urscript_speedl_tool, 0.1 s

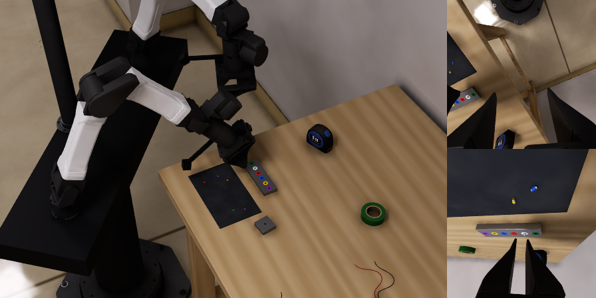R 13 1451 1345, 67 74 11, -17 1 98, 14. L -42 1356 1515, 4 100 0, -8 1 100, 75. Camera 1497, -2 72 69, 100 3 0

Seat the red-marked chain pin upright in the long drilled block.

speedl(in_tool([0.059, -0.011, -0.056, -0.06, 0.63, -0.11]), a=5) # right
rq_move(206) # right
speedl(in_tool([0.000, 0.000, 0.000, 0.00, 0.00, 0.00]), a=5) # left
rq_move(0) # left
